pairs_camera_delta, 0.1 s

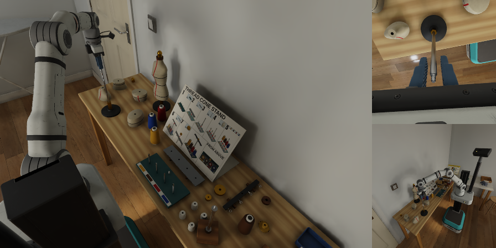R -450 -308 1162, -5 72 69, 52 61 -60, 22. Base. Camera 919, 5 -72 -69

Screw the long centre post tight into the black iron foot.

position x=+1 y=+0 z=-1 rotation rx=-0.1 ry=-0.3 rz=+0.4 grip=-22 | base forward=+0 left=+0 turn_left=+0.0
